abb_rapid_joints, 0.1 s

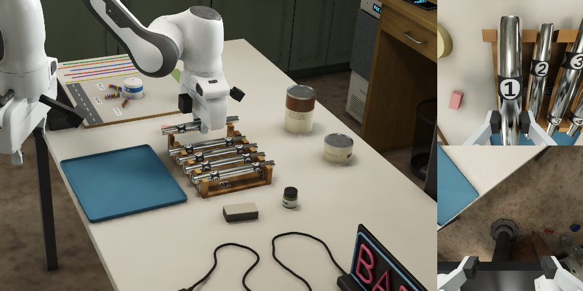R joints 24 10 3 117 -1 53 28, 576 -94 258, 0 0 -100, 0 -100 0, 80. L joints -6 53 7 76 -7 52 36, 800 372 75, 0 0 -100, 56 -83 0, 24. Camera 1062 -1130 924, -12 85 -51, 98 17 5
T_ROB_R: MoveAbsJ [24.3,9.9,3.1,117.1,-0.7,53.0,27.7], vmax, fine, tool0;
T_ROB_R: g_MoveTo 80.0;
T_ROB_L: MoveAbsJ [-6.0,52.9,6.8,76.1,-6.6,51.5,36.3], vmax, fine, tool0;
T_ROB_L: g_MoveTo 24.2;

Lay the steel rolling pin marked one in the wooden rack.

T_ROB_R: MoveAbsJ [24.3,9.9,3.1,117.1,-0.7,53.1,27.7], vmax, fine, tool0;
T_ROB_L: MoveAbsJ [-6.3,54.8,6.5,73.2,-6.6,52.1,35.6], vmax, fine, tool0;
T_ROB_L: g_MoveTo 0.0;
